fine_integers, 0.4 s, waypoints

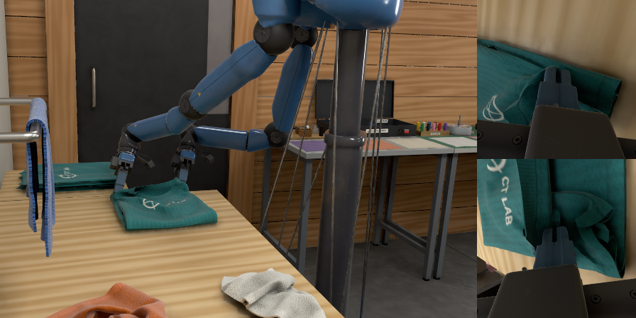R 425 21 844, -14 70 -70, 50 -56 -66, 3. L 593 155 845, -10 66 -75, 51 -61 -60, 4. Base. Camera -263 1711 1384, 27 -94 -23, -96 -28 4
42486,2073,84420,-22493,-6866,-956,317,59320,15513,84452,-23231,-6815,-1249,375,0,0,0

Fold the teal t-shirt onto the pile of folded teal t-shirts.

42596,2031,84740,-22424,-6873,-1027,3617,59467,15425,84753,-23362,-6756,-1306,3575,9,-14,-2
